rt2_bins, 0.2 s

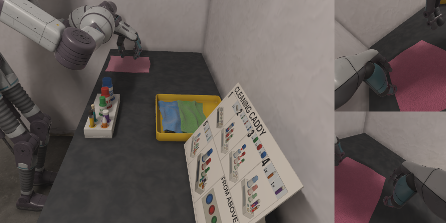R 586 188 106, 0 1 -100, 100 -2 0, 49, tips 22 23 153, 30 92 155, 6 92 154. L 566 417 63, 0 1 -100, -100 1 0, 49, tips 22 -23 154, 30 -92 155, 6 -93 154. Base. Camera 716 -1167 611, 6 84 -54, 100 -4 6

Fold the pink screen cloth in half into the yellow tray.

0 119 143 114 128 128 128 150 128 128 128 128 128 128 128 128 128 128 128 126 128 128 128 149 128 128 128 128 128 128 128 128 128 128 128 128
